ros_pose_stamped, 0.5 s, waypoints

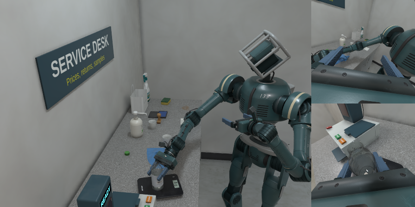R 741 -85 109, 88 18 -45, 20 -98 0, 56. L 379 85 372, -23 -97 -10, -97 23 -4, 110. Camera 1342 832 958, -52 -76 -39, -82 58 -4
right_pose: {position: {x: 0.7411, y: -0.0854, z: 0.1088}, orientation: {x: -0.846, y: -0.085, z: -0.523, w: 0.055}}
right_gripper: {position: 0.0559}
left_pose: {position: {x: 0.3786, y: 0.0847, z: 0.3720}, orientation: {x: 0.451, y: -0.591, z: 0.426, w: 0.516}}
left_gripper: {position: 0.1100}

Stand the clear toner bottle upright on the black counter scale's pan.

right_pose: {position: {x: 0.7412, y: -0.0851, z: 0.1037}, orientation: {x: -0.846, y: -0.085, z: -0.523, w: 0.055}}
right_gripper: {position: 0.0475}
left_pose: {position: {x: 0.3785, y: 0.0849, z: 0.3721}, orientation: {x: 0.450, y: -0.591, z: 0.426, w: 0.516}}
